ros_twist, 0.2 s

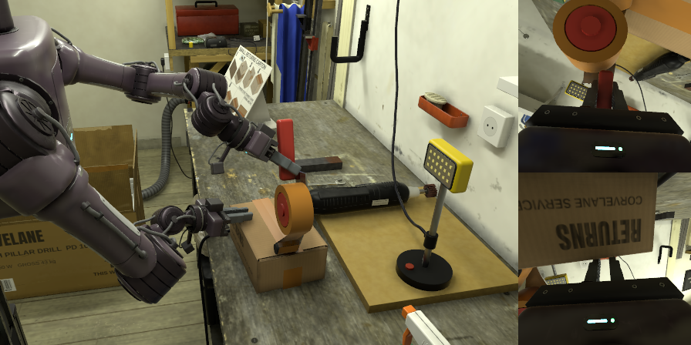R 497 111 116, 97 15 -21, -16 99 0, 15. L 561 -16 304, 77 -25 -58, 4 94 -34, 22. Base. Camera 191 -800 765, 31 82 -48, 94 -34 1

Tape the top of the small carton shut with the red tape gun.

right_twist: {linear: {x: -0.002, y: 0.006, z: 0.000}, angular: {x: 0.00, y: 0.00, z: 0.00}}
right_gripper: {position: 0.015}
left_twist: {linear: {x: -0.002, y: 0.029, z: -0.001}, angular: {x: -0.06, y: 0.00, z: 0.00}}
left_gripper: {position: 0.001}
cmd_vel: {linear: {x: 0.000, y: 0.000}, angular: {z: 0.00}}
